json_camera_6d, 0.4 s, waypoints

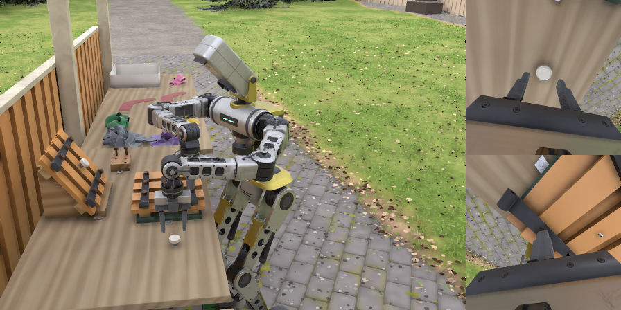R -153 113 1665, -1 93 37, -93 -14 34, 0. L -188 230 1445, -1 93 37, 99 -5 14, 55. Base. Camera 818, 1 -93 -37
{"right": {"position": [-0.153, 0.113, 1.665], "rotation": [-0.371, 0.342, -0.863, -0.929, -0.143, 0.342], "gripper": 0.000}, "left": {"position": [-0.188, 0.230, 1.445], "rotation": [-0.149, -0.366, 0.918, 0.989, -0.046, 0.143], "gripper": 0.055}, "base": [0.000, 0.000, 0.000]}

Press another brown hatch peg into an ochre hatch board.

{"right": {"position": [-0.170, 0.080, 1.676], "rotation": [-0.371, 0.340, -0.864, -0.929, -0.143, 0.342], "gripper": 0.000}, "left": {"position": [-0.188, 0.230, 1.445], "rotation": [-0.149, -0.368, 0.918, 0.989, -0.045, 0.142], "gripper": 0.055}, "base": [0.000, 0.000, 0.000]}
